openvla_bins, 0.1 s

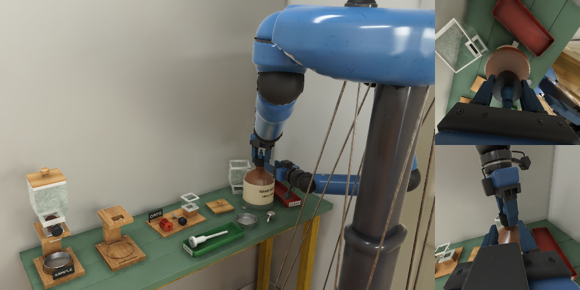R 227 84 1570, -46 -25 85, 89 -14 44, 44. L 189 71 1646, -3 94 34, 78 23 -58, 52. Base. Camera 841, 3 -94 -35

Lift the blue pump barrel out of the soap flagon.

128 128 128 128 128 128 120 128 128 128 129 107 120 172 128 128 128
